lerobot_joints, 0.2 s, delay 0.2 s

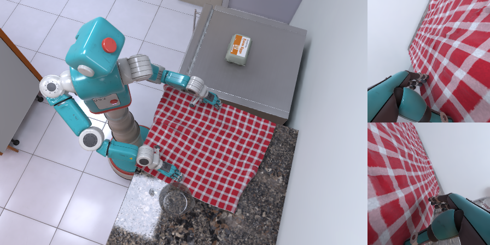R joints 65 -13 -90 51 36 -30 24, 388 179 928, 28 12 -95, 51 82 25, 63, tips 10 -9 81, 14 70 82, 3 70 83, -8 70 80, -18 68 68. L joints -22 11 60 121 19 -77 7, 131 424 919, -8 7 -99, -60 -80 -1, 63, tips 10 8 81, 14 -70 82, 3 -70 83, -9 -70 80, -18 -68 68. Torso joints 441. Camera 614 129 2122, -34 12 -93, 27 96 3
{"right_j1.pos": 64.9, "right_j2.pos": -12.7, "right_j3.pos": -89.7, "right_j4.pos": 50.6, "right_j5.pos": 35.8, "right_j6.pos": -29.9, "right_j7.pos": 23.9, "right_grip.pos": 100, "right_thumb_x.pos": 10.5, "right_thumb_y.pos": -8.6, "right_thumb_z.pos": 80.9, "right_index_x.pos": 13.8, "right_index_y.pos": 69.5, "right_index_z.pos": 82.1, "right_middle_x.pos": 3.0, "right_middle_y.pos": 69.7, "right_middle_z.pos": 82.7, "right_ring_x.pos": -8.3, "right_ring_y.pos": 69.8, "right_ring_z.pos": 80.5, "right_little_x.pos": -18.5, "right_little_y.pos": 68.1, "right_little_z.pos": 67.9, "left_j1.pos": -22.3, "left_j2.pos": 10.7, "left_j3.pos": 59.7, "left_j4.pos": 121.1, "left_j5.pos": 18.5, "left_j6.pos": -77.0, "left_j7.pos": 6.6, "left_grip.pos": 100, "left_thumb_x.pos": 10.0, "left_thumb_y.pos": 8.2, "left_thumb_z.pos": 80.9, "left_index_x.pos": 13.9, "left_index_y.pos": -70.0, "left_index_z.pos": 81.9, "left_middle_x.pos": 2.8, "left_middle_y.pos": -70.3, "left_middle_z.pos": 82.7, "left_ring_x.pos": -8.7, "left_ring_y.pos": -70.2, "left_ring_z.pos": 79.8, "left_little_x.pos": -18.4, "left_little_y.pos": -68.1, "left_little_z.pos": 67.9, "t1.pos": 441.1}

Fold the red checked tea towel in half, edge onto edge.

{"right_j1.pos": 68.1, "right_j2.pos": -15.2, "right_j3.pos": -91.3, "right_j4.pos": 48.5, "right_j5.pos": 48.6, "right_j6.pos": -40.9, "right_j7.pos": 15.4, "right_grip.pos": 100, "right_thumb_x.pos": 9.9, "right_thumb_y.pos": -8.2, "right_thumb_z.pos": 81.5, "right_index_x.pos": 13.4, "right_index_y.pos": 68.9, "right_index_z.pos": 82.3, "right_middle_x.pos": 3.0, "right_middle_y.pos": 69.8, "right_middle_z.pos": 82.6, "right_ring_x.pos": -8.2, "right_ring_y.pos": 69.9, "right_ring_z.pos": 80.4, "right_little_x.pos": -18.6, "right_little_y.pos": 69.0, "right_little_z.pos": 67.4, "left_j1.pos": -22.2, "left_j2.pos": 10.7, "left_j3.pos": 59.6, "left_j4.pos": 120.5, "left_j5.pos": 18.6, "left_j6.pos": -76.9, "left_j7.pos": 6.5, "left_grip.pos": 100, "left_thumb_x.pos": 10.0, "left_thumb_y.pos": 6.1, "left_thumb_z.pos": 80.8, "left_index_x.pos": 14.9, "left_index_y.pos": -68.0, "left_index_z.pos": 81.9, "left_middle_x.pos": 2.7, "left_middle_y.pos": -69.7, "left_middle_z.pos": 82.7, "left_ring_x.pos": -8.7, "left_ring_y.pos": -70.3, "left_ring_z.pos": 79.8, "left_little_x.pos": -18.6, "left_little_y.pos": -68.8, "left_little_z.pos": 67.2, "t1.pos": 440.9}
